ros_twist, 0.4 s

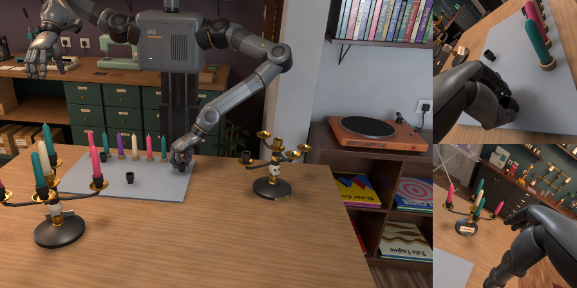R 523 -299 1254, 15 13 -98, 99 -8 14, 96, tips 17 -13 122, 29 106 123, 6 107 125, -18 107 121. L 448 118 907, 0 -1 -100, -49 87 -1, 22, tips 16 -26 123, 25 -65 125, 6 -64 124, -13 -40 63. Camera 1568 350 1557, -89 -8 -44, -11 99 3

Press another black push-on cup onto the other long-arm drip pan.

right_twist: {linear: {x: 0.000, y: 0.000, z: 0.000}, angular: {x: 0.00, y: 0.00, z: 0.00}}
right_gripper: {position: 0.096}
right_thumb: {thumb_x: 0.000, thumb_y: 0.000, thumb_z: 0.000}
right_index: {index_x: 0.000, index_y: 0.000, index_z: 0.000}
right_middle: {middle_x: 0.000, middle_y: 0.000, middle_z: 0.000}
right_ring: {ring_x: 0.000, ring_y: 0.000, ring_z: 0.000}
left_twist: {linear: {x: 0.047, y: 0.073, z: 0.110}, angular: {x: 0.00, y: 0.00, z: -0.09}}
left_gripper: {position: 0.006}
left_thumb: {thumb_x: 0.001, thumb_y: -0.013, thumb_z: -0.004}
left_index: {index_x: -0.001, index_y: 0.007, index_z: -0.002}
left_middle: {middle_x: 0.000, middle_y: 0.006, middle_z: -0.002}
left_ring: {ring_x: 0.000, ring_y: 0.000, ring_z: -0.007}
